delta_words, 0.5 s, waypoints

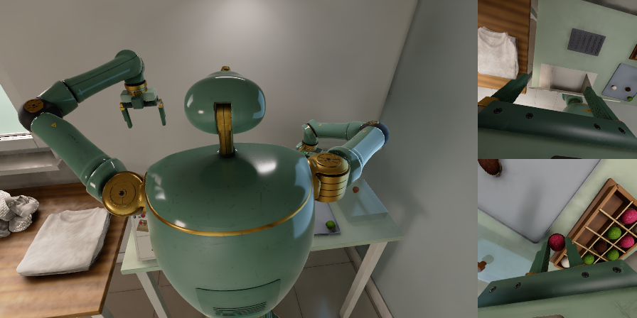R 288 792 948, 0 100 -2, -80 1 60, 30. L -348 458 830, 0 100 0, 100 0 9, 110. Base. Camera 891, -2 61 79, 100 3 0

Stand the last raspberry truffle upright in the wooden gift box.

R right 9 down 17 away 74 tipaway 0 close 2 L right 0 tipaway 0 B500500500
